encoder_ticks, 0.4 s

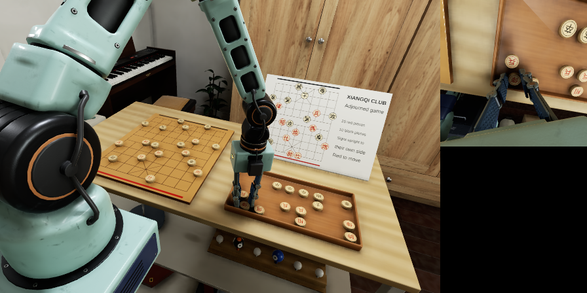R joints 5 43 -28 121 43 27 88, 384 -196 801, -1 0 -100, 44 -90 0, 29. Torso joints 364. Base. Camera -115 -260 1306, 80 23 -55, 32 -95 6
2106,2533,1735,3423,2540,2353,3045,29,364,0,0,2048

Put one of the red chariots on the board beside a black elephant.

2040,2471,1699,3433,2468,2395,3044,0,364,0,0,2048
